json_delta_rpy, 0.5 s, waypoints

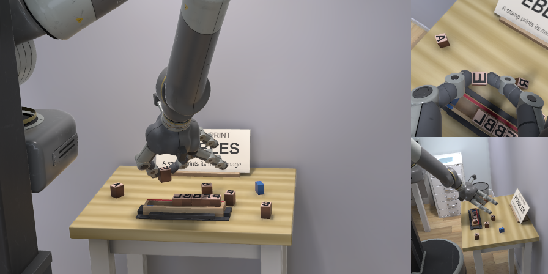R 489 -168 89, 56 29 -78, 51 -86 4, 19, tips 0 -23 176, 30 126 155, 0 20 178, -30 126 155. Camera -920 -499 587, 95 16 -29, 16 -99 -3

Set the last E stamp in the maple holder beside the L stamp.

{"arm": {"position": {"x": -30.1, "y": -14.9, "z": 0.0}, "rotation": {"roll": 0.4, "pitch": -0.1, "yaw": 36.8}, "grip": 0.03, "thumb": {"thumb_x": 0.0, "thumb_y": 6.8, "thumb_z": -2.1}, "index": {"index_x": 0.0, "index_y": 0.1, "index_z": -0.1}, "middle": {"middle_x": 0.0, "middle_y": -11.4, "middle_z": -3.9}, "ring": {"ring_x": 0.0, "ring_y": 0.1, "ring_z": -0.1}}}
